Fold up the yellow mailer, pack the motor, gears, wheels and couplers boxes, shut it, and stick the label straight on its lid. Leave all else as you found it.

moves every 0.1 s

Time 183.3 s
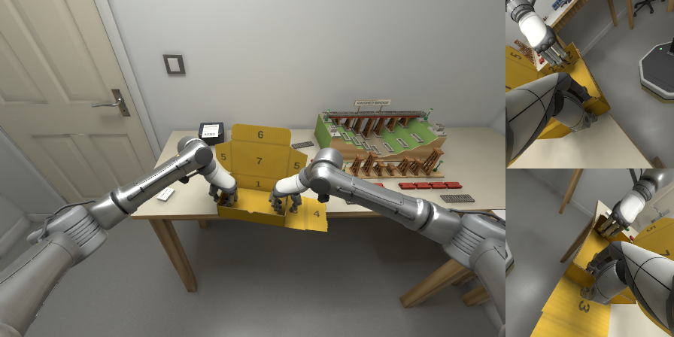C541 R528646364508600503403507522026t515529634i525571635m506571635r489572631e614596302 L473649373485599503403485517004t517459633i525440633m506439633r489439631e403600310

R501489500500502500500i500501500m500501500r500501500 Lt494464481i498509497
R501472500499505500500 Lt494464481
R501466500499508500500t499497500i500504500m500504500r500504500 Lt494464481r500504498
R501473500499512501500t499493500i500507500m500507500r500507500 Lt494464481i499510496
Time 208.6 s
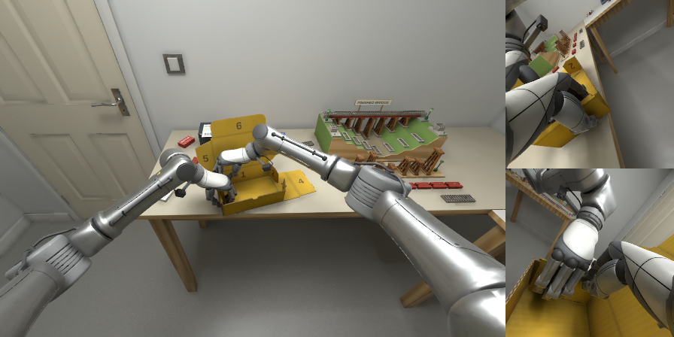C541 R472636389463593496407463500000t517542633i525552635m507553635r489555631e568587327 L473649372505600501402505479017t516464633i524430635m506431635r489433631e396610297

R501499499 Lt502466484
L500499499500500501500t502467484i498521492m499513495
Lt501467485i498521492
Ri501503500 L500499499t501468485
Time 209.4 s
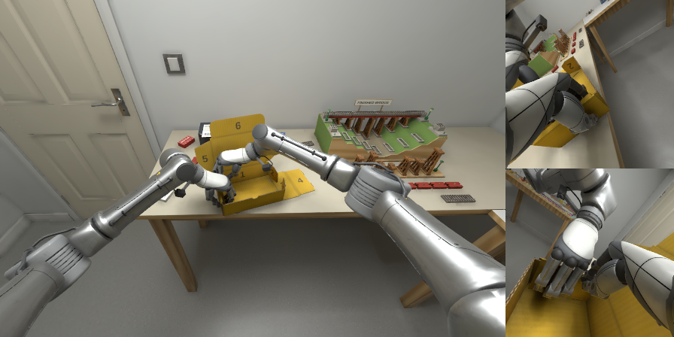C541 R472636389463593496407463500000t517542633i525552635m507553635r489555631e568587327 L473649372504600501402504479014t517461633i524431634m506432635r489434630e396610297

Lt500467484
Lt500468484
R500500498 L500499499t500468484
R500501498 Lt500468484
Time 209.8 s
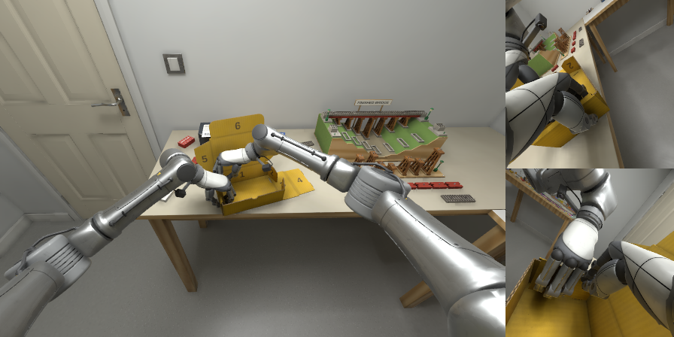C541 R471637389463593496407463500000t517542633i525552635m507553635r489555631e568587327 L472649371504600501402504478013t517461633i524431634m506432635r489434630e396610297

R501502499 Lt499468485
R501502499 Lt499468485
R501502498 Lt499468485
R501501498 Lt499468485
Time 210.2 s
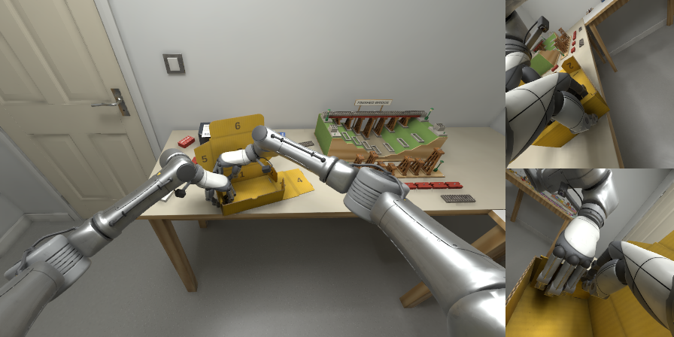C541 R472638389463593496407463500000t517542633i525552635m507553635r489555631e567587326 L472649371504600501402504478014t517461633i524431634m506432635r489434630e396610297

R501501499 Lt499468485m500513494
R501502499 Lt498468485
R501502498 Lt498468485
Lt498468485
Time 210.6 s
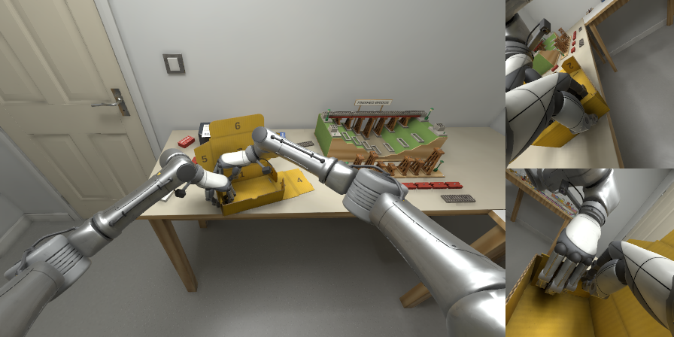C541 R472639389463593496407463500000t517542633i525552635m507553635r489555631e567588326 L472649371504600501402504478013t517461633i524431634m506432635r489434630e396610297

Lt498468485
Lt498468485
Lt497468485
Lt497468485
Lt497468485
Lt497468485
Lt497468485
Lt497469485
Lt496469485
R501498498 L501498499t496469485
Lt496469485
Lt496469485
Lt496469485
Lt495469485
R501497499i500502500 Lt497476490i499516495m500510496r500504499
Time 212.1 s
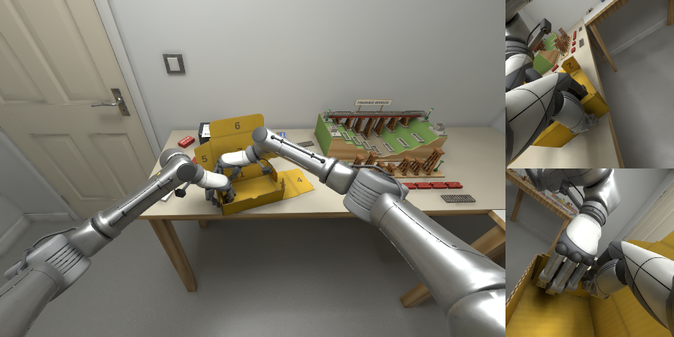C541 R472639389463593496407463500000t517542633i525552635m507553635r489555631e567588326 L472649372504600501402504478014t517461633i524431634m506432635r489435630e396610297

R502492499 L502498499t498492498i500505499m500503499r500501500
R502485499 L503498499500498499500t500501500i500499500m500499500r500499500
R503482499i501502500e502490504 L504498499
R502483498i501502500e501489505 L504498498501498499500t500494499i500502499m500502499
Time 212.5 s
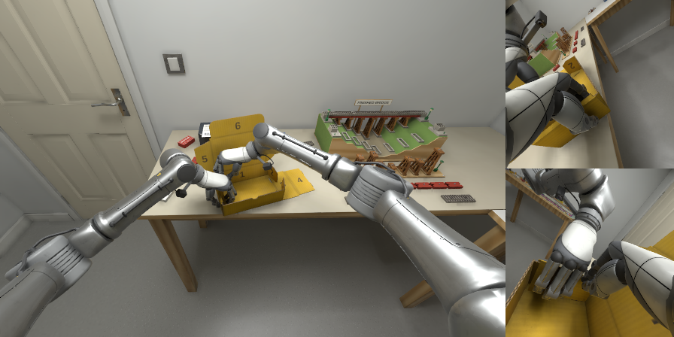C541 R472634389463593496407463500000t517542633i525552635m507553635r489555631e569585327 L473649372505600500403505476019t516465633i525429635m507430635r489433631e396611297

R501489498 Lt502477493i499512497m500507498r500501500
R501496499 L500499499500499500500t504464485i498520494m499512496r500503499
L499499499500499500500t505462481i497522492m499513495r500505498
L499499499500499500500t504466482i497522491m499513494r500506498
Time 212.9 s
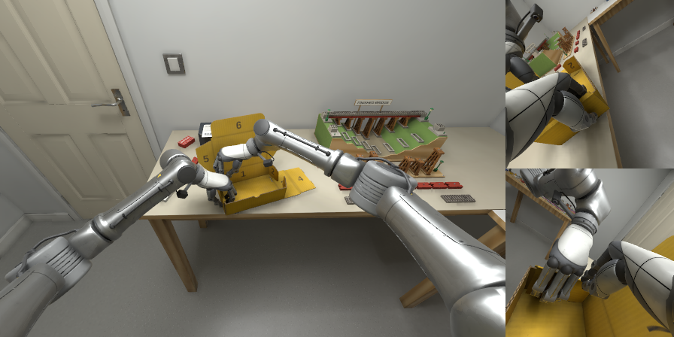C541 R472632389463593496407463500000t517542633i525552635m507553635r489555631e570584327 L474648371505600501403505474006t518456632i524433635m506434635r489435630e396611297

L499499499500499500500t503470484i498522491
L499499499t502473486m500511495
L499499499500499500500t502473486i498522491r500503500
L499499499t502472485
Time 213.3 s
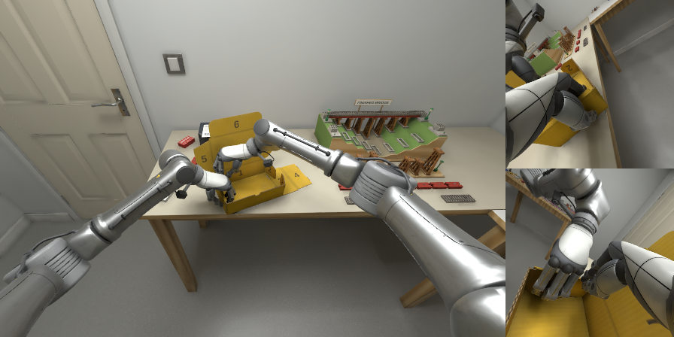C541 R472632389463593496407463500000t517542633i525552635m507553635r489555631e570584327 L473648372505600501404505473004t518454631i525434634m506436634r489437630e396611296

L499499499500499501500t502471485
Lt502470484i498522491m500511495r500504499
L500499498501499500500t502470485r500504499
Lt501471485
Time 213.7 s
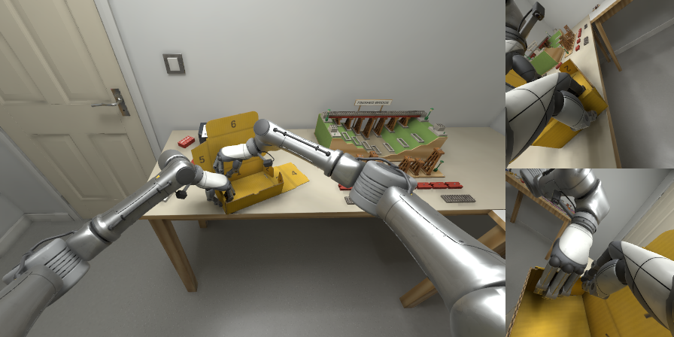C541 R472632389463593496407463500000t517542633i525552635m507553635r489555631e570584327 L472648371505600502404505472003t518454632i524434634m507436634r489439630e395611296

Lt501471485
Lt501471484r500504499
Lt501471484
Lt501471484r500505498
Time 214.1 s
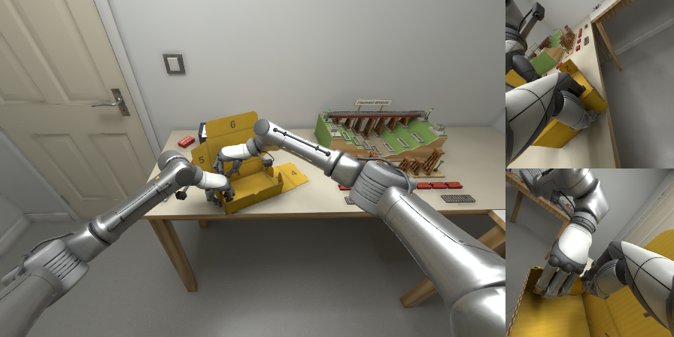C541 R472632389463593496407463500000t517542633i525552635m507553635r489555631e570584327 L472649371505600502404505472003t518454632i524434635m507436634r489439630e395612295

Lt501471485
Lt500471485
Lt500471485
Lt500471485
Lt500471485
Lt500471485
L501498499500502500500t500471485m499510496
R502498498500501500500 L501498499500505500500t499471485
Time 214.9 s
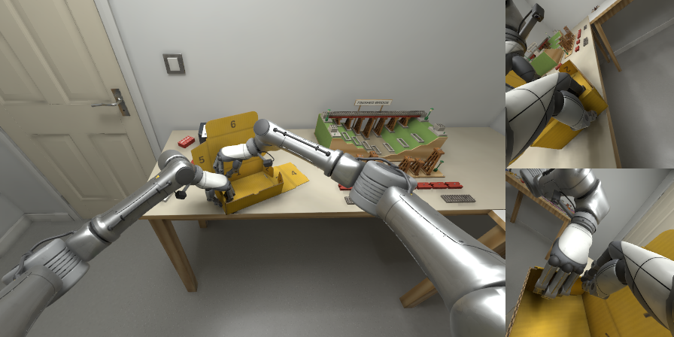C541 R472632389463593496407463500000t517542633i525552635m507553635r489555631e570584327 L473648371505600502404505473003t518455632i524434635m507436634r488439630e395611296

R502498498500502500500 L500499499500506500500t499471485
R502499498500502500500 L501499499500505500500t499471485m499510495
R502499498500502500500 L501498499500505500500t499471485
R502499499500502500500 L501498499500506500500t499471485
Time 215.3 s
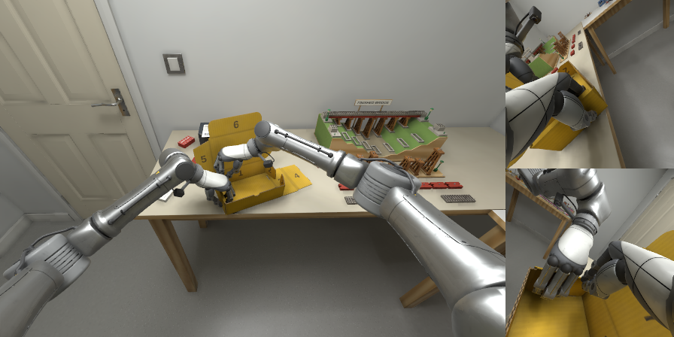C541 R473632389463593497407463503000t517542633i525552635m507553635r489555631e572584327 L473648371505600501402505482003t518455632i524434635m506437634r488440630e396610298

R502499499500502500500 L500499499500506500500t498471485
R502499499500503500500 L500499499500505500500t498471485
R502498498 L501499499500505500500t498471485
R502498498500502500500 L501499499500506500500t498471485i498523490
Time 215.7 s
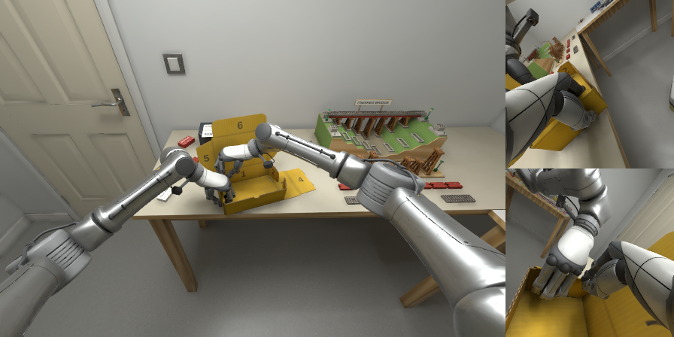C541 R473632389463593498407463506000t517542633i525552635m507553635r489555631e574584327 L473648371505600500401505489003t518455632i524434635m506437634r488440630e396608299

R502499499500502500500 L501499499500506500500t498471485
R502499499500502500500 L501498499500505500500t497472485
R501498498 Lt497472485
Lt497472485
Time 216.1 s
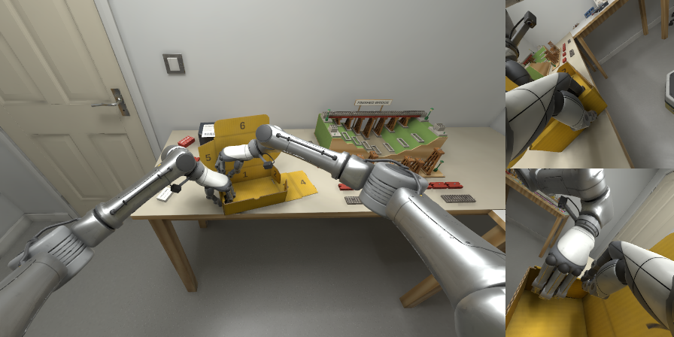C541 R474631389463593499407463508000t517542633i525552635m507553635r489555631e575584326 L473648371505600500400505496003t518455632i523434635m506437634r488441630e397607301

L500499499t497472485
Lt496472485
Lt496472485
R498500498 L501500499500500501500t496472485
R495500498 L501501499500500502500t496472485r500503499
R494500498 L501501499500500503500t495472485
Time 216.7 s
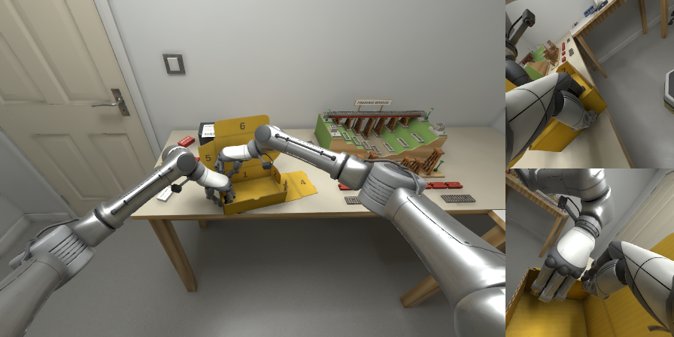C541 R473632389463593499407463508000t517542633i525552635m507553635r489555631e574584327 L472649371504600500400504496003t518455632i523434635m506437634r488441630e397607301

R493500498 L501500499t495472485
R493500498 L501500499499501502500t495472485
R494499498 L501501499499501502500t495472485
R497499498 L501501499500500502500t495472485
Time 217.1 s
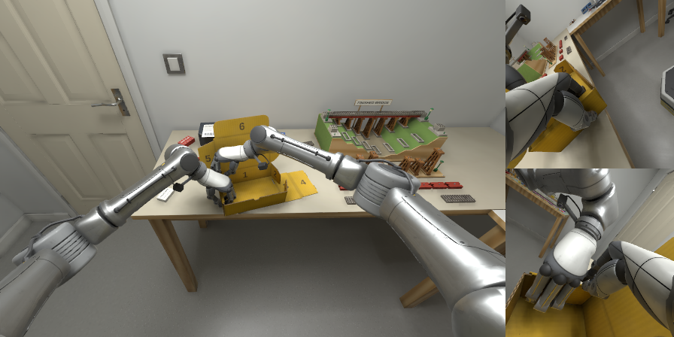C541 R470632389463593499407463508000t517542633i525552635m507553635r489555631e572584327 L473650372501600499400501497003t518455632i523434634m506437634r488441630e398606302

Lt494471485m500509496
Lt494471485
Lt494471485
Lt494471485
R501501499 Lt493471485
R501503499 Lt493471485
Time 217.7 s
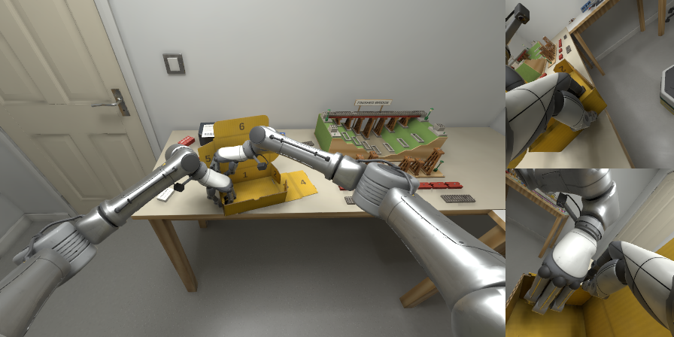C541 R469632389463593499407463508000t517542633i525552635m507553635r489555631e571585327 L473650372500600499400500497003t518455632i523434634m507437634r488441630e398606303

R501504499 Lt493471485
R501504498 Lt493471485
R501504498 Lt493471485
R501503499 Lt493471485
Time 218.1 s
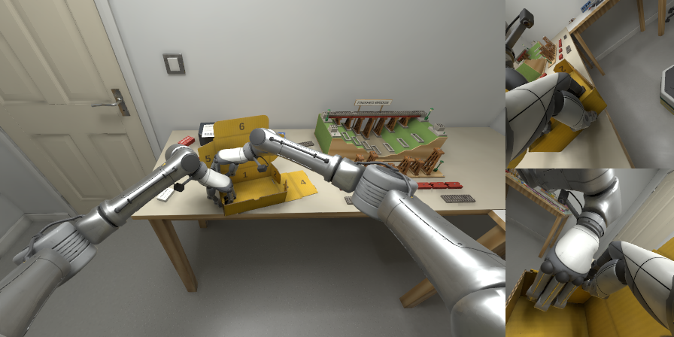C541 R469634389463593499407463508000t517542633i525552635m507553634r489555631e571586327 L473650372500600499400500497003t518455632i523434634m507437634r488441630e398606303

R501503499 Lt493471485
Ri500501500m500499501r500496500 Lt493471485
R500501498i501500500 Lt493471485
Lt493471485
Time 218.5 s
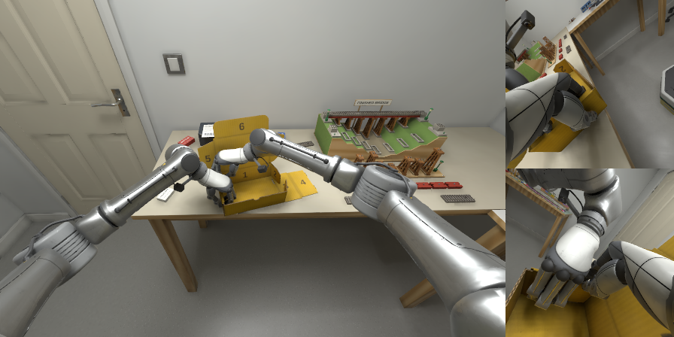C541 R470635389463593499407463508000t517541634i525552635m506551634r489553631e571586327 L473650372500600499400500497003t518455632i523434634m507438634r488441630e398606303

Lt493471485
R500502498 L500500499499500502500t493471485
R500504498 L501501499499500503500t493471485
R501505498i499500500 L501501499499500504500t493471485
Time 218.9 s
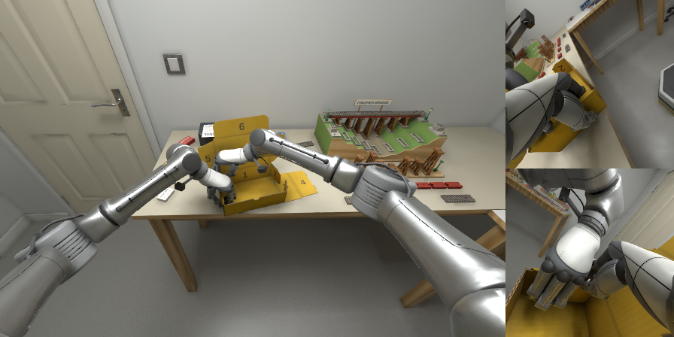C541 R469635390463593499408463508000t517541634i526552635m506550634r489551631e570586327 L473650372498600498400498497003t518455632i523434634m507438634r488442630e399606304

R501506498500500500500 L501502499499500504500t493471485
R500507498 L501502499499500504500t493471485
R500508498 L501502499499500505500t493471484
R500509498t501504499i500498499 L501503499498500505500t493471484
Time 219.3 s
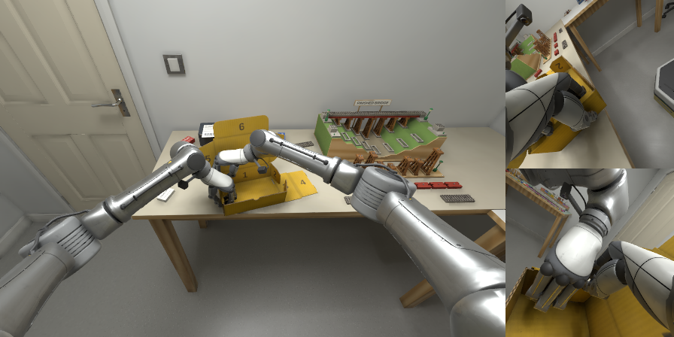C541 R469636390462593500408462508000t517541634i525553635m506549633r489551631e570587327 L473650372492600497400492496003t518456632i523435634m506438634r488442629e400604306

R500510499t501507498i499497498m500501501 L500503499498500504500t493470484
R500511499 L500503499499500504500t493470485m499507497r500501500
R500512498t501507499i499497499 L500504499499500504500t493470485
R501513499 Lt493469484
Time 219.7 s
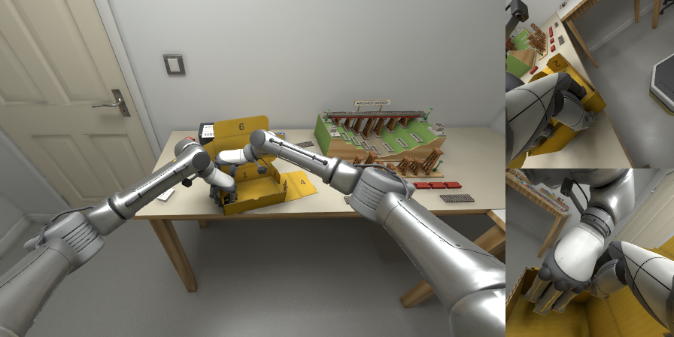C541 R469636390462592500408462508000t517542633i525552635m506549633r489551631e570587327 L473650373487599496401487496004t518456632i522435634m506438633r488442629e402603308

Rt501507499 Lt493469484r501500500
Rt501507498 L499504499499501501500t493469484i500521491r501499501
Lt493469484
Rt501507498i498495498 Lt493469484i499520491
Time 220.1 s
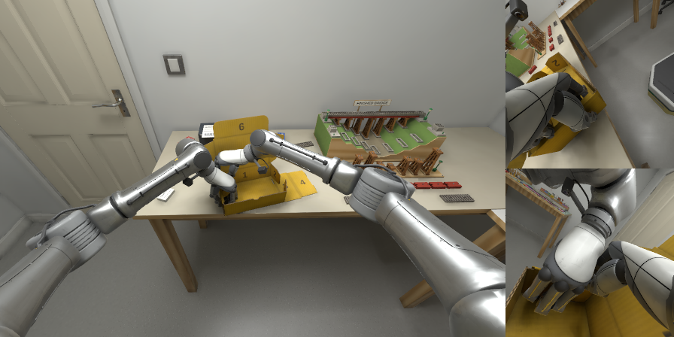C541 R469636390462592499408462508000t517544634i525553635m506549633r489551631e569587327 L473650373486599495401485497004t518457632i527435634m506439633r489441630e402603309

Rt501507498 Lt493469484i496517493
Rt501507498 Lt493468484m501505498r499499500
Rt501507498 Lt493469484i496518493
Rt501507498 Lt493469484i497519492
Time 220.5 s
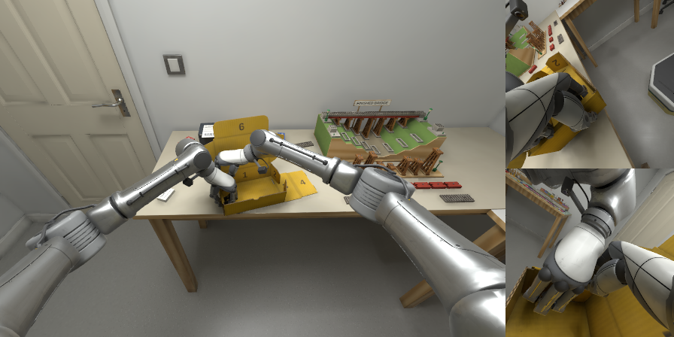C541 R469636390462592499408462508000t517544634i525553635m506549633r489551631e569587327 L473650373486599495401485496004t518457632i525435634m507438634r488440630e402603309

Rt501507498 Lt493469484m500507497r500501499
Rt501507498 Lt493469484r500502499
Lt493469484
Lt495476489i498515494m500505498r500502500
L499503498500500500500t497492497i500505498m500502499r501500500
L499503498500500498500t500501500i500499500m500499500r500499500
L499502499500501497500r500498500
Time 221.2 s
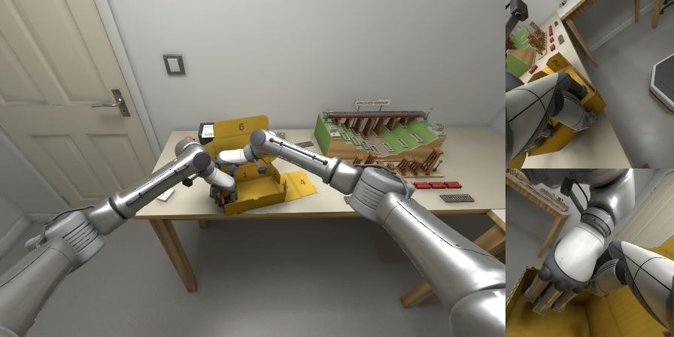C541 R469636390462592499408462508000t517544634i525553635m506549633r489551631e569587327 L473650373487599495401487496006t517458632i525434634m507438634r489442630e402603308

L499502499501501497500i500499500m500499500r499498500
L499501499501500497500t500500499m500499500r500498500
L499499500501500496500t500502500i500498500m500497500r500496500
L500498500501500496500t499503500i500497500m500496500r500495500
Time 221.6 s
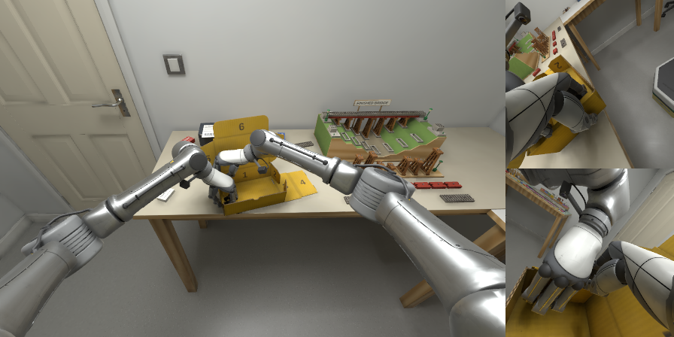C541 R469636390462592499408462508000t517544634i525553635m506549633r489551631e569587327 L473650373492600497400492496011t517460632i525431634m507435634r488439630e400604307

L501498500501500496500t499503500i500497500m500496500
L501498500501500496500r500498500
L500499500501500496500m500500499
Lt500499500m500501500
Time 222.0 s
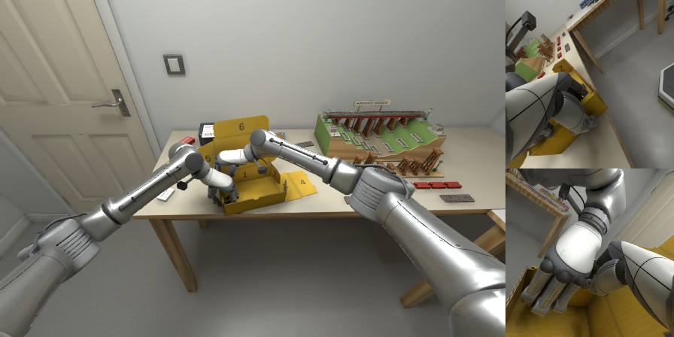C541 R469636390462592499408462508000t517544634i525553635m506549633r489551631e570587327 L474649373498600498400498496018t516463632i525428635m507431634r488435630e399606305

Lt499504502i500497501m500497502r500495502
Lt499500500i499500500m500498501r500494502
Lt500495499i499503499m499500500r500498501
Rt501507498 Lt499504500i500504500m499500500r500498500
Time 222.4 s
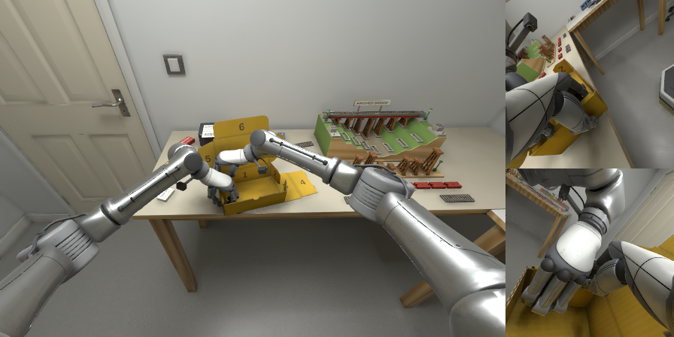C541 R469636390462592499408462508000t517544634i525553635m506549633r489551631e569587327 L474649373498600498400498496021t516465633i524426635m507430635r488430632e399606305

Rt501507498 Li501504501m500499501
Rt501507498 L500500501t499508502
Rt501507498 L499501502t499503501
Rt501507498 Li500502500
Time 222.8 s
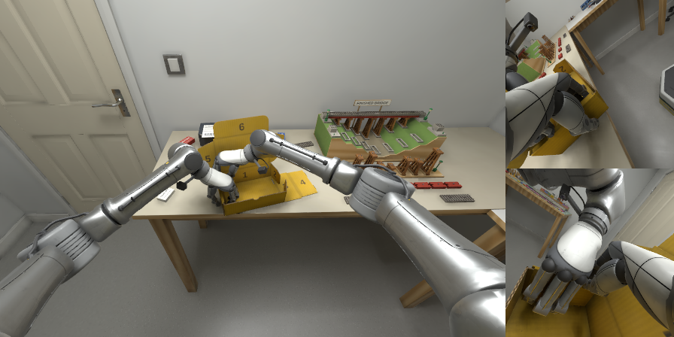C541 R469636390462592499408462508000t517544634i525553635m506550634r489551631e569587327 L473649373498600498400498496025t515470634i525429636m507429635r488429631e399606305

Rt500507498
Rt500507498
Rt500507498 Li499503499
R500510498t500507498 L500500500500497500500t500498500m500502500r500501500
R500509498t500507498 L500500500501492499500i499503499
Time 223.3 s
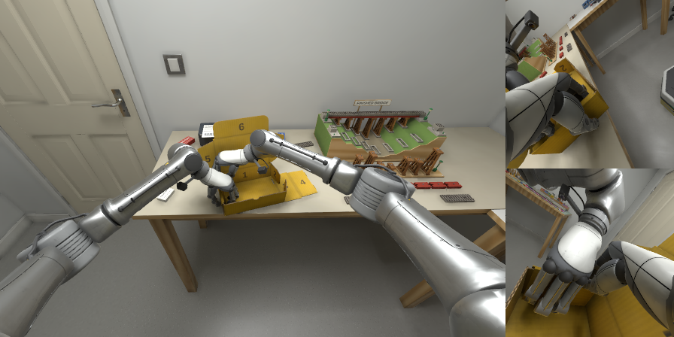C541 R469636390462592499408462508000t517544634i525553635m506550634r489551631e570587327 L474649373499600498400499493023t515469634i525430636m507430636r488430631e399606305

R500507499t500507498 L500499500501488498500i500503499
R500505498t501507498 L500499500501486498500
R500504498t501507498 L500499500501486498500
R500502499 L500499499501487498500
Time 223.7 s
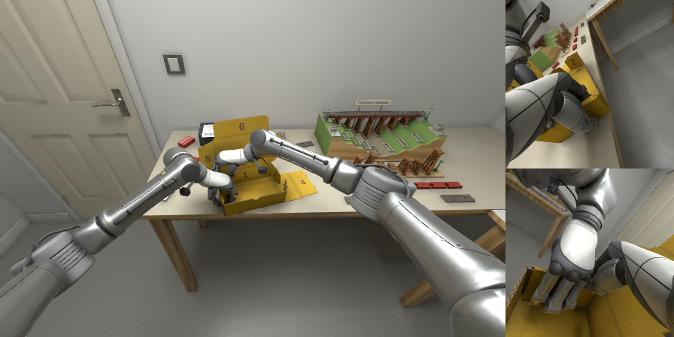C541 R470636390462593499408462508000t517544634i525552635m506550634r489551631e570587327 L474649373502600500404502472021t515468634i525432635m507431636r488430631e397610299

R500500499t501507498 L500498499502487498500
R500499498 L500499499502487498500
R506491499t500503499i500498499e505493502 L500499499501490498500i499500500
R516479499t500499500i500501500e515488502 L500499499501495499500i500499501
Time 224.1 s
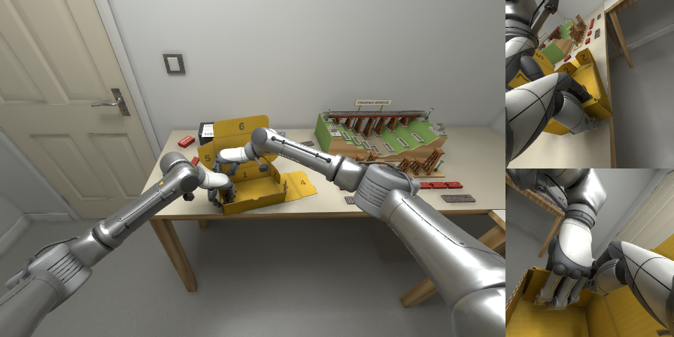C541 R472633389463593499407463508000t517543635i524551634m506551635r489551631e572585327 L474648373505600502410505457021t515468634i524432635m507431636r488429632e396614294

R524477500497502502500t500498500i501509503m500504500r500505500e520491499
R528486500490505506500t499495500i501510502m500510501r500508500
R529495501486507508500t499493500i501512501m500513502r500511500 Lr501502499
R529497502485508508500t498490500i500512500m500513501r500508499 L501500499499501500500
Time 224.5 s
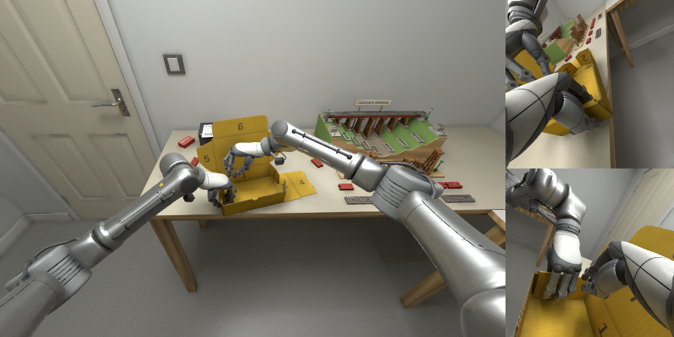C541 R481628390456589491411458519004t517539635i525558637m506560636r489559631e582585325 L474648373505600503410506457022t515469635i525431636m507431636r489429631e396614294

R529498501485508508500t498489500i500513499m500512500r500509500 L501500499499502500500t500498499
R529498500485508508500t498489499i500513499m500511499r500510500 L501500498500504500500t501497499
R528497501486508508500t498488499i500512499m500511499r500512501 L500500498501505500500
R529498501486508508500t498488500i500512500m500511500r500512500e514506492 L500500498500506500500r499501500
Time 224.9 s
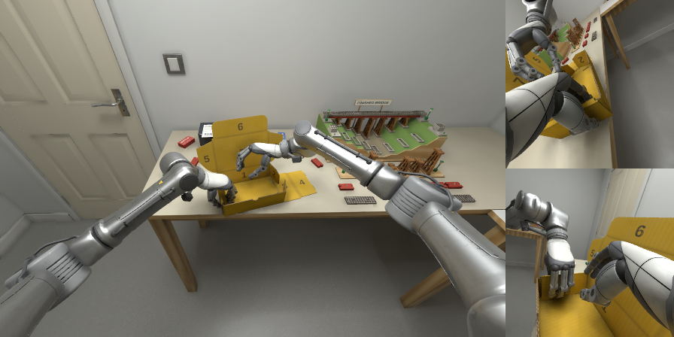C541 R493626390443580478420454540032t514526634i525574635m506574635r489571631e590589320 L474649372505600502408506462022t515469634i525431636m507431636r489430631e396613294

R528499501485508509500t500501500i500499500m500499500r500503500e513506492 L501499499500506500500
R527499501485508509500t500501500i500499500m500499500r500502500 L501499499500505500500t501497500
R525501501485508508500t500499500i500501500m500501500r500504500 L500499498500504500500
R523501502485508508500t499493500i500508500m500508500r500508500 L500499498i500500499
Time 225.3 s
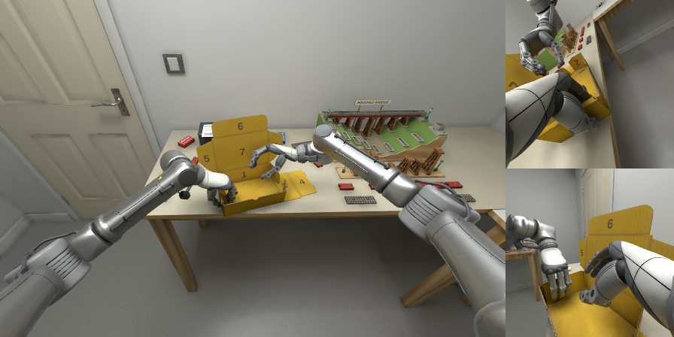C541 R505625391431565470433456559038t514523634i525576635m506576635r489577631e597592316 L474648372505600502405505469021t515468634i525431636m507430636r488431631e395612296

R521502503485508508500t498490500i500510500m500510500r500511500 Lm500501499r500499500
R521503503486508508500t498489500i500511500m500511500r500511500
R522504503486508508500t498489500i500511500m500511500r500511500
R522504503486508508500t498489500i500511500m500511500r500511500
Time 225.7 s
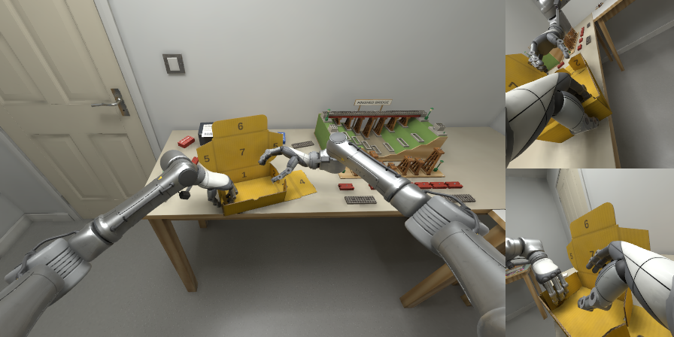C541 R515627393418546466448465578067t512509634i525591636m506591635r489592631e600596312 L474648372505600502405505469021t516468634i525431635m507430635r488430631e396612296

R521503503486508508500m500508500r500508500
R521504502485508508500t500497499i500504500e504504495
R518506502487507507500
R513513501492505505500
